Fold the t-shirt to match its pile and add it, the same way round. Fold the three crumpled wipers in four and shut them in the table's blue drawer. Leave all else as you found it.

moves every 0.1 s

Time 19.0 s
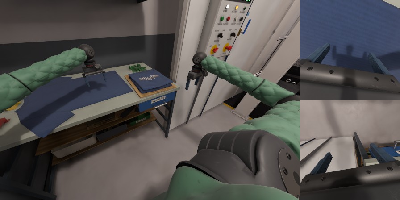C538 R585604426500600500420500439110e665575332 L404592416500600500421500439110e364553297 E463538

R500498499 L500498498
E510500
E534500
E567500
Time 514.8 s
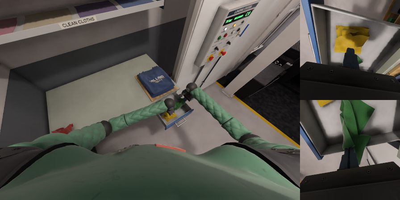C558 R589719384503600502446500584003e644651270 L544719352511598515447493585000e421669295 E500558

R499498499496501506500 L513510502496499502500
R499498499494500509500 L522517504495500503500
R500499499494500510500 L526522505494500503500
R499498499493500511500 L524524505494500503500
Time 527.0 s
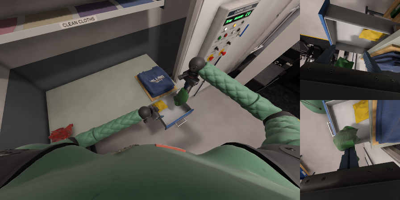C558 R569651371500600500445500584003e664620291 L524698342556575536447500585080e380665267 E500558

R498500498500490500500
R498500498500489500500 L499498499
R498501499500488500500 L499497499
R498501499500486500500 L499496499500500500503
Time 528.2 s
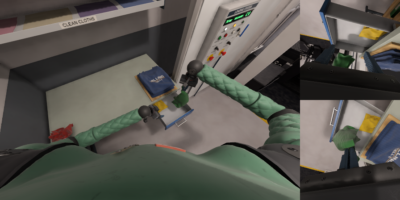C558 R567656370500600500406500533003e666616292 L523696342556575536447500585083e379665268 E500558

R497505498500481499500 L499495499
R498505498500481499500 L499494500500500499503
R497505498500481500500 L499494499
R497505498500480500500 L499495499
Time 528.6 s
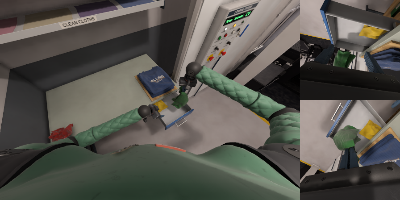C558 R567658369500600500400500509003e667614293 L523694342557574536447500585086e379664268 E500558

R497505497500480500500 L500495499
R497505497500481500500 L500495499
R497504498500481500500e500495505 L499495499
R497504498500481500500 L499496499
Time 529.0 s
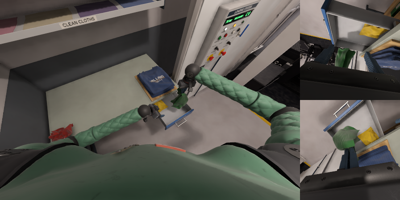C558 R566662369500600500403500478003e667613294 L524692342557574536447500585086e379664268 E500558

R497504499500482500500 L499495499
R497505498500483500500 L499496499500500500503
R498503498500483500500 L499496499
R498503498500484500500 L499496499
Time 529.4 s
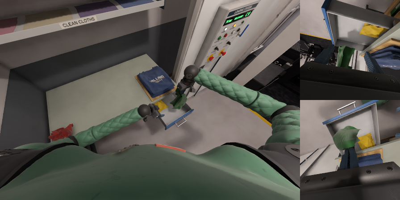C558 R565664368500600500411500454003e668612295 L524691342557574535447500585086e379664269 E500558

R498502498500485500500 L499496499
R498502498501486500500 L499496499
R498501498501487500500
R498501498500488500500 L499497499
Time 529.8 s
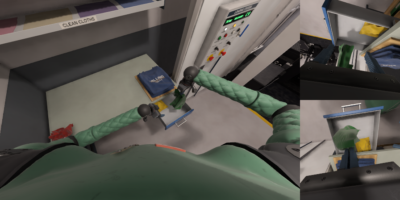C558 R565666368500600500421500438003e668611295 L523690342557574535447500585089e379664269 E500558

R499500499500489500500
R499500499500491500500
R499499499500494500500
hold
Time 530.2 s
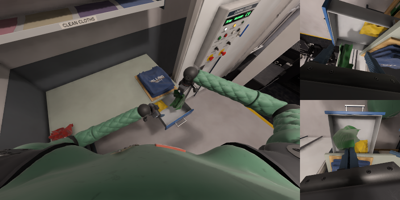C558 R565666368500600500432500427003e668610296 L523690342557574535447500585089e379664269 E500558

hold
hold
hold
hold
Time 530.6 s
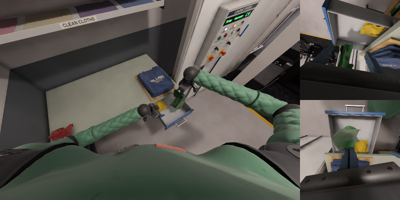C558 R565666368500600500432500426003e668610296 L523690342557574535447500585089e379664269 E500558

hold
hold
L503501500502500498491
L508504501504500495482
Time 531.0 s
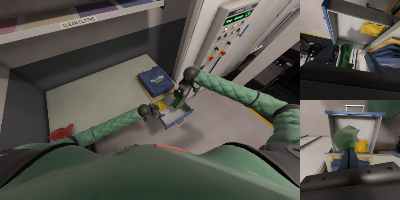C558 R565666368500600500432500427003e668610296 L524690342557573536447500585089e379664268 E500558

L514508502505500492500
L519512504505500491491
L525516505506500490500
L528517506507500490491
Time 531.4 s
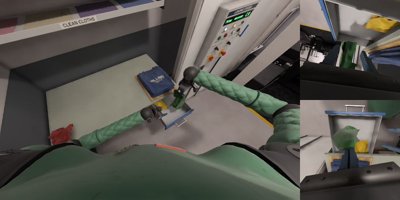C558 R565666368500600500432500427003e668610296 L532695345566563541447500585062e384668264 E500558

L530518505507500489500
L528517506507500489490
L526516505507500489500
L523513504506499490491
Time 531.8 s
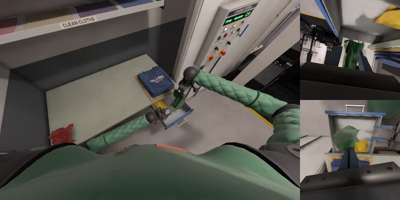C558 R564666368500600500432500427003e668610296 L546704347575546547447500585034e394673259 E500558

L516510503505499492500
L510506502504500493500
L504502500503500496500
L501500500
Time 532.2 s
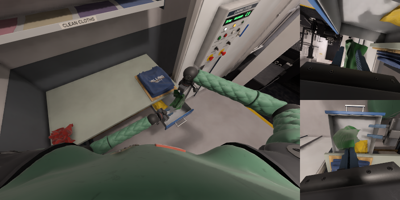C558 R564666368500600500432500427003e668610296 L550707348578538550447500584034e399676256 E500558

hold
hold
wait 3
R499497499 L500496499500500499500
R499495499 L500494499
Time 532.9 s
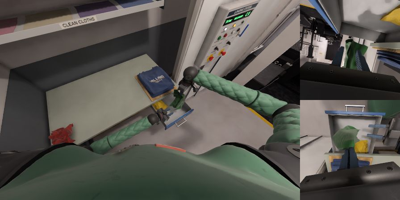C558 R564666368500600500432500427003e668610296 L550706349578537550446500584034e399676256 E500558

R499492499 L501492499501500499500
R499490499 L501490499501500499500
R499488499 L502489500501500499500
R499487499 L503489501501500499500
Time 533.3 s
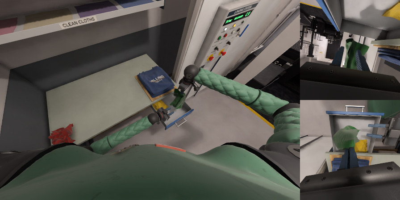C558 R564662368500600500432500427003e668609296 L551703349579536550446500584034e400676256 E500558

R499486499 L504491501501500498500
R499486498 L504493500
R499488498 L504496501
R499489499 L506498503
